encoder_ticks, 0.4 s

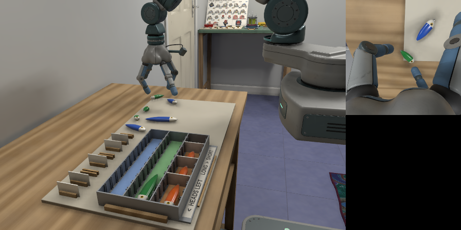R joints 46 -40 38 98 0 44 -51, 588 -160 47, 0 0 -100, 70 71 0, 66, tips 0 -43 158, 124 0 138, 0 43 158, -124 0 138. Torso joints 572. Base. Camera 235 796 370, 28 -88 -39, -96 -29 -4
2567,1595,2482,3167,2047,2544,1466,66,0,-43,158,124,0,138,0,43,158,-124,0,138,572,0,0,2048

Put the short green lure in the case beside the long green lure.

2559,1593,2495,3167,2048,2531,1475,66,0,-43,158,123,0,139,0,42,158,-123,0,138,572,0,0,2048
